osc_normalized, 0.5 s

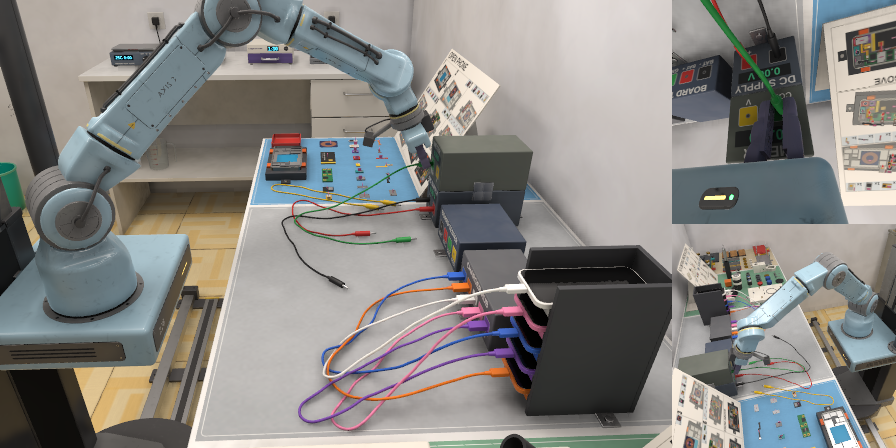R 691 245 126, 42 0 -91, 0 100 0, 12. Base. Camera 461 -761 532, 4 87 -48, 100 -4 0

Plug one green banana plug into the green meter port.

[-0.094, -0.025, 0.138, 0.000, 0.000, 0.000, 0.53, 0.000, 0.000, 0.000]
